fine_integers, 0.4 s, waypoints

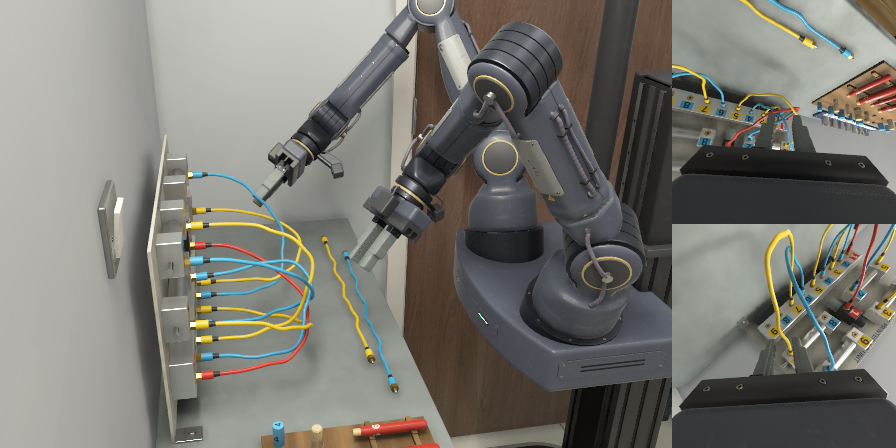R 549 -241 187, 70 46 -54, 2 75 66, 23. L 398 45 181, 65 25 -72, -39 92 -3, 23. Base. Camera 617 1055 727, -15 -89 -42, -99 17 0
54854,-24061,18714,3691,22403,8432,2302,39750,4483,18099,-4829,23286,1511,2339,0,0,0

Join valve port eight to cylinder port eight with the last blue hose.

51288,-33004,13304,7053,24405,3787,2302,36832,8529,15860,-8183,22953,4112,2339,-6,0,0
